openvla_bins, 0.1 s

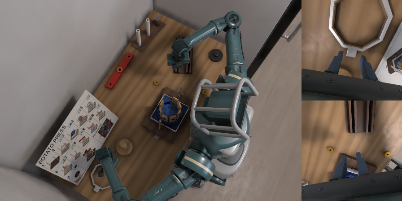R 141 -179 1593, 2 34 94, 100 -9 1, 24. L -212 320 1555, 4 35 94, -89 -42 19, 44. Base. Camera 1607, -3 -34 -94

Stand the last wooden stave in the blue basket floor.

135 110 135 128 129 130 55 128 128 128 128 128 128 101 128 128 128
